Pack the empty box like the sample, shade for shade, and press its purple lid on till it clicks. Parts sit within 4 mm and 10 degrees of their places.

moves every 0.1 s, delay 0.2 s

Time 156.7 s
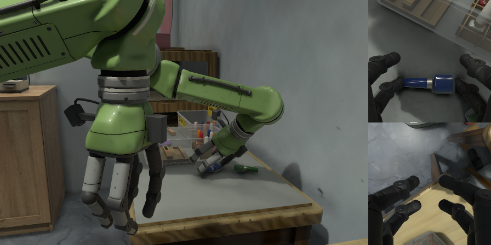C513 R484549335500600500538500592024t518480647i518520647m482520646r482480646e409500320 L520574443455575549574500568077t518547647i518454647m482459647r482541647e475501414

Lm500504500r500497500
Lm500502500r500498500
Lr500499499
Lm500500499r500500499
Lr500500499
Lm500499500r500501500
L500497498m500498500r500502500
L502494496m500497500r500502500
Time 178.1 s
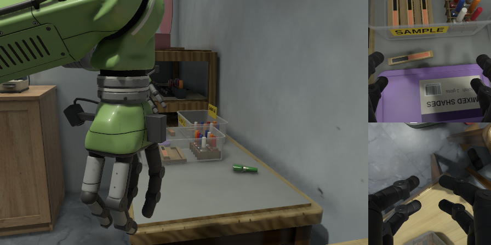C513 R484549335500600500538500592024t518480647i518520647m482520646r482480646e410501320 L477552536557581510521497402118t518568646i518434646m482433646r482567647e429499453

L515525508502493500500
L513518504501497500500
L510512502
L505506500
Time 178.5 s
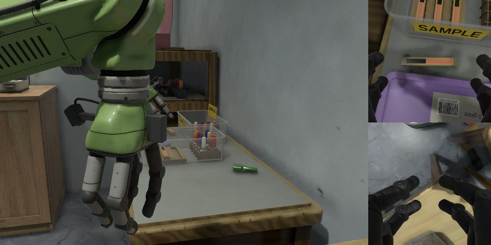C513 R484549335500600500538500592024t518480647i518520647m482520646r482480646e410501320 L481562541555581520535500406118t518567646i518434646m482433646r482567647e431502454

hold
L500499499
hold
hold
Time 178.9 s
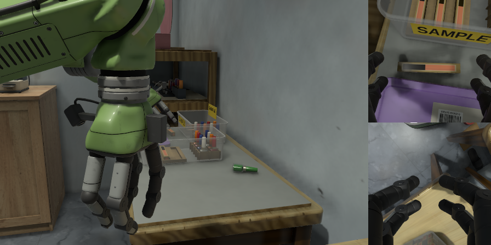C513 R484549335500600500538500592024t518480647i518520647m482520646r482480646e410501320 L484566542555581521535500407118t518567646i518434646m482433646r482567647e432503455

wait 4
L502503500
L505508502
L508512504
L509512505
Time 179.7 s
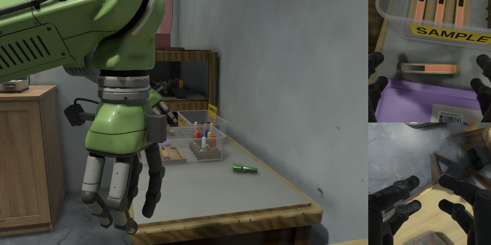C513 R484549335500600500538500592024t518480647i518520647m482520646r482480646e410501320 L485568542555581521535500406118t518567646i518434646m482433646r482567647e433503456

L508513503
L507510502
L505507501
L503503501
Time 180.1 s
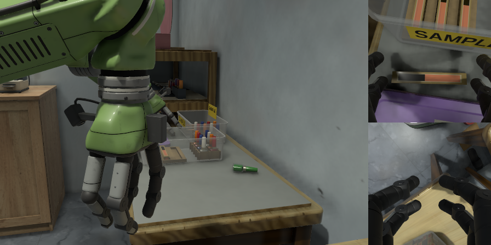C513 R484549335500600500538500592024t518480647i518520647m482520646r482480646e410501320 L489573544555581520535500406118t518567646i518434646m482433646r482567647e434503458

L500501500
hold
hold
hold
L500499500500500499500t500492500i500505500m500505500r500495500
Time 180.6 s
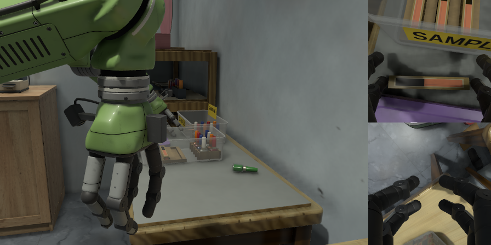C513 R484549335500600500538500592024t518480647i518520647m482520646r482480646e410501320 L490574545555581521535500406118t518567646i518434646m482433646r482567647e435503460

hold
Li500505500m500505500r500495500
Li500504500m500504500r500495500
Li500503500
Lt500499500m500501500r500500501
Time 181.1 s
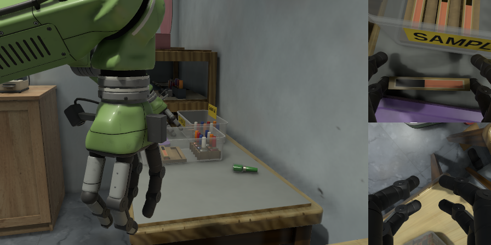C513 R484549335500600500538500592024t518480647i518520647m482520646r482480646e410501320 L490574545555581521535500406104t518560646i518439647m482438646r482562646e435503460

Lt500501501i500504501m500505501r500496501
L498497499t500497502i500509502m500511502r500489502
L493490497t500497501i500509501
L487481494
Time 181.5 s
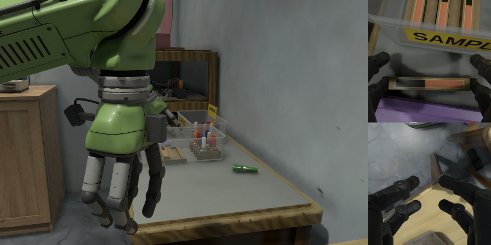C513 R484549335500600500538500592024t518480647i518520647m482520646r482480646e410501320 L490574545555581521535500406101t518560647i518442647m482439646r482562647e435503460

L480471490500503500500
L476463485500507500500
L477458475500512500500t500502499i500492499m500502500r500497500
L483460462500515500500
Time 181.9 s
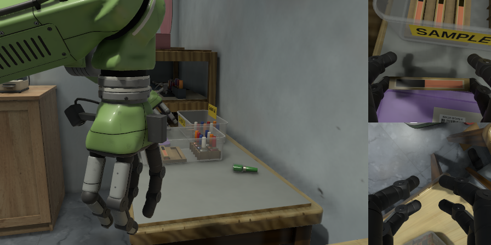C513 R484549335500600500538500592024t518480647i518520647m482520646r482480646e410501320 L484566542556581520533500406090t518556648i518450648m482440647r482561647e433503456

L497471450500519500500m500503500r500496500
L511485442499521500500
Re500499500 L521494438499524500500m500505500r500495500e502504473
L524498438499525500500i500499500r500494500
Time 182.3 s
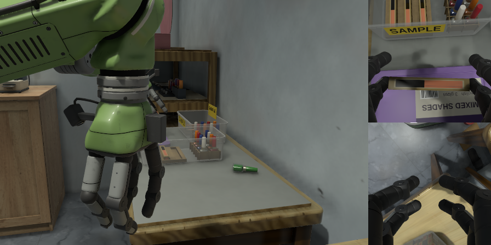C513 R484549335500600500538500592024t518480647i518520647m482520646r482480646e410501320 L479552526558581508512501401099t518558647i518443647m482439646r482561646e428501446

L525500439499526499500m500506501
L525500439499527499500r500494501
L525500438499528500500m500507501r500493501
L525500438499528500500m500508501
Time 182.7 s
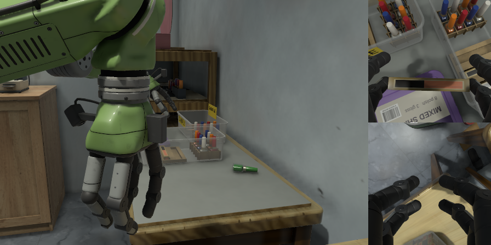C513 R484549335500600500538500592024t518480647i518520647m482520646r482480646e410500320 L489551496557581485473501404100t518558647i518442647m482439646r482561646e429502433

L526500438499528500500
L526500438499528500500m500508502r500492502
L525500438499527499500m500509502
L525500437499526499500r500491502
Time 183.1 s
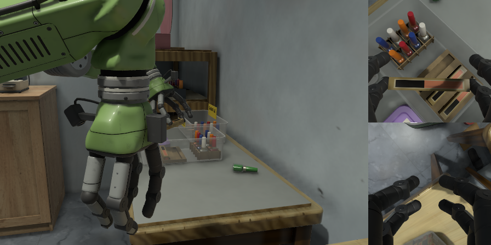C513 R484549335500600500538500592024t518480647i518520647m482520646r482480646e410500320 L497551474548581467442501418100t518558647i518442647m482439646r482561646e430501428

L525501437499524500500m500510501
L525504439499522500500r500490501
L523518444499520500500
L519532453499518499500m500510501r500489501
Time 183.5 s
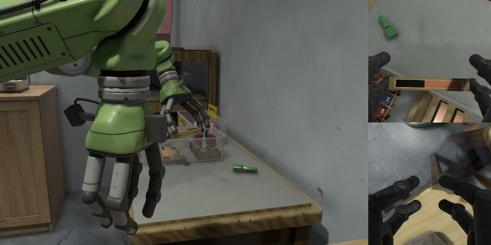C513 R484549335500600500538500592024t518480647i518520647m482520646r482480646e410500320 L506552448533582453418500443100t518558647i518442647m482440646r482561646e431500423

L512540469499513499500m500511502
L505541486499508499500
L501534496500504499500m500512502r500488502
L499524499
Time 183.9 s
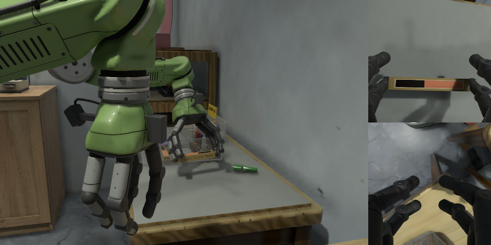C513 R484549335500600500538500592024t518480647i518520647m482520646r482480646e410500320 L512567431521581445407500464100t518558647i518442647m482439646r482560646e435506423

L499514499
L499508499500500500500m500513501r500487501
hold
Lm500514501
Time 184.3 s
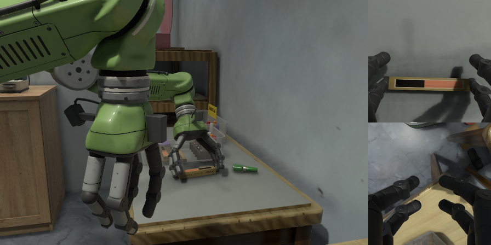C513 R484549335500600500538500592024t518480647i518520647m482520646r482480646e410500320 L513574431521581445406501465100t518558647i518442647m482440646r482560646e436508423

Lr500486501
hold
Lt500504500i500496500m500511502r500489502
Lt500509500i500491500m500505503r500495503
Lm500503503r500496504
Lm500503503r500498503
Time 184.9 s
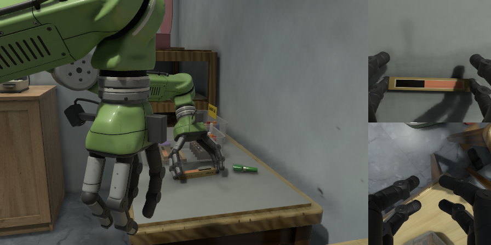C513 R484549335500600500538500592024t518480647i518520647m482520646r482480646e410500320 L512574431521581445406500465108t518562647i518438647m482439647r482560646e436508424

Lm500502502r500499502
Lm500501501r500500501
Lm500501500r500501500
Lm500499500r500502500
Lm500499499r500503499
L498499500m500498499r500504499
L497496502m500497499r500505498
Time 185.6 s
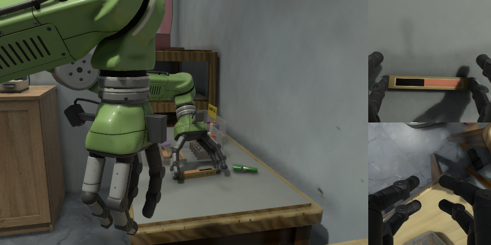C513 R484549335500600500538500592024t518480647i518520647m482520646r482480646e410500320 L513574431520581445406500465118t518567647i518433647m482437649r482561649e436508424

L497492505m500497499r500505498
L496489506r500503499
L497492504m500498499
hold
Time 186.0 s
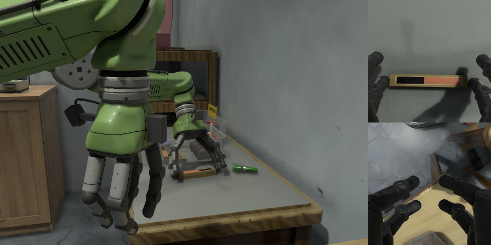C513 R484549335500600500538500592024t518480647i518520647m482520646r482480646e410500320 L512573432521581445406500465118t518567647i518433647m482435648r482566647e436508424

hold
hold
L498495503501501500500t500496500i500502500m500503500r500498500
L497490505501502500500t500491500i500508500m500508500r500492500
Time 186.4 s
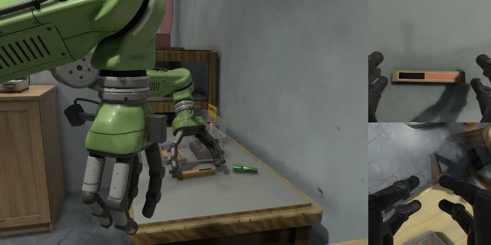C513 R484549335500600500538500592024t518480647i518520647m482520646r482480646e410500320 L511571433521581445406500465118t518567647i518433647m482433647r482567647e436507424

L496489505503508501500t500488500i500512500m500512500r500489500
L496492503505514502500t500491500i500511500m500511500r500489500
L498493502507519502500t500494500i500511500m500512500r500490500
L498494501508521502500t500496500i500512500m500512500r500489500
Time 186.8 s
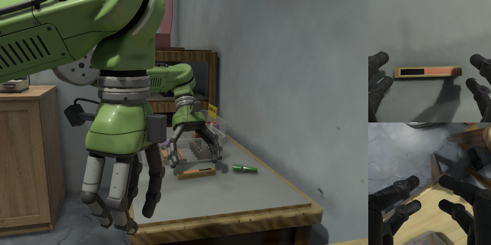C513 R484549335500600500538500592024t518480647i518520647m482520646r482480646e410500320 L510568435516583446404501472100t518557647i518442647m482442647r482559647e437506425

L497494501509522501500t500495500i500511500m500512500r500489500
L496494500509522500500t500494500i500511500m500512500r500489500
L496494500509522500500t500492500i500512500m500512500r500489500
L497494500509522500500t500492500i500512500m500512500r500489500
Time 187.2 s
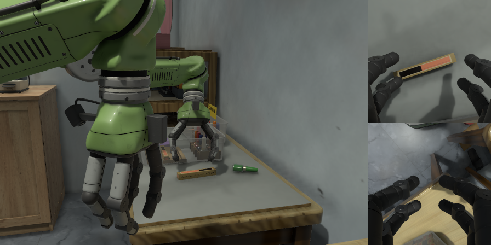C513 R484549335500600500538500592024t518480647i518520647m482520646r482480646e410500320 L509566436500589454400501502080t518551647i518455647m482456647r482546647e442503426

L498494499509522498500t500491500i500512500m500512500r500488500
L498495498509522497500t500492500i500512500m500512500r500488500
L498496496508522497500t500489500i500512500m500512500r500487500
L498497496508522497500t500488500i500507500m500505500r500488500
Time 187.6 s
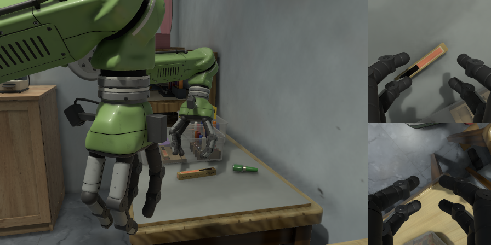C513 R484549335500600500538500592024t518480647i518520647m482520646r482480646e410500320 L508564436489594468406501534057t518541647i518468647m482469647r482534647e445502425

L499498495508522496500t500488500i500506500m500505500r500494500
L499500495508522495500t500488500i500504500r500496500
L499500495507522494500t500498499i500506498m500507498r500494498
L499501495506522494500t500496498i500510497m500510497r500490497
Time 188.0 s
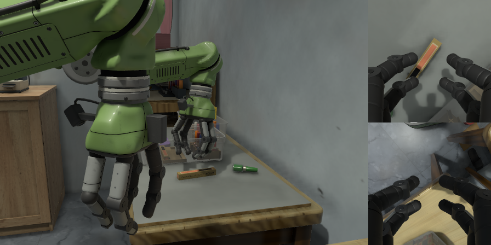C513 R484549335500600500538500592024t518480647i518520647m482520646r482480646e410500320 L508563435487598483421500562033t518527647i518478647m482478647r482522647e443504422

L500501495506523494500t500497500i500501500m500501500r500499500
L500502495506522493500t500495500i500502500m500502500r500498500
L500501496504519494500t500495499i500504499m500503499r500496499
L500502497503515495500t500499501i500497501m500496501r500503501
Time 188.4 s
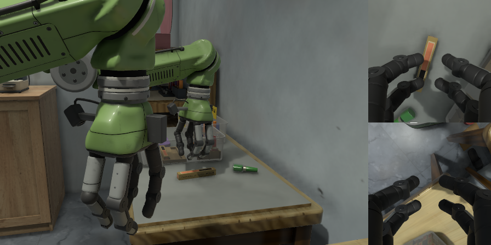C513 R484549335500600500538500592024t518480647i518520647m482520646r482480646e410500320 L508564434492600495446500584022t518522646i518484645m482484645r482516646e439508419

L500503497502511496500
L500503499501507497500
L500502500501504498500
L499500500
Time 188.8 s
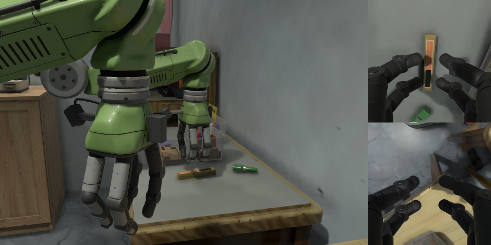C513 R484549335500600500538500592024t518480647i518520647m482520646r482480646e410500320 L508565432499600500464500593022t518520647i518482646m482481646r482518647e434512417

hold
hold
L502504501499499500500
L505509502
